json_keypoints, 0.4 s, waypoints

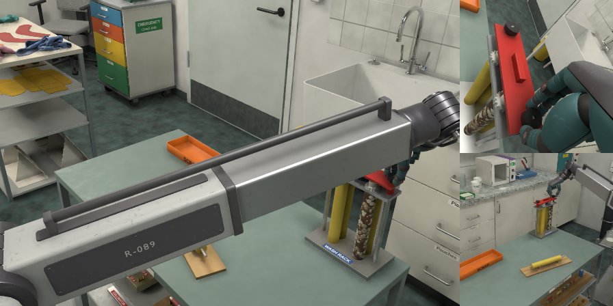R 854 77 272, 1 0 -100, 39 92 0, 20, tips 16 29 122, 24 65 123, 7 64 123, -8 28 66, -16 31 58. Base. Camera 147 -568 818, 37 79 -49, 91 -41 2
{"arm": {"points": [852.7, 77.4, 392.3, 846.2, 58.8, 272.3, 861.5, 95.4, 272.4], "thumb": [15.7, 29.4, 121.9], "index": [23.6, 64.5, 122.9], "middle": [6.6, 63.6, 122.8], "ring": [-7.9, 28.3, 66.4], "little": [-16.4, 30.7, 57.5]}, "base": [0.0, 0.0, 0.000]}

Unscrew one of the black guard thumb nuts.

{"arm": {"points": [852.7, 76.1, 394.0, 848.3, 64.1, 274.0, 858.4, 88.2, 274.0], "thumb": [15.6, 28.4, 121.9], "index": [23.6, 63.6, 122.9], "middle": [6.6, 62.6, 122.8], "ring": [-7.8, 28.2, 65.9], "little": [-16.4, 30.6, 56.7]}, "base": [0.3, -0.2, -0.001]}
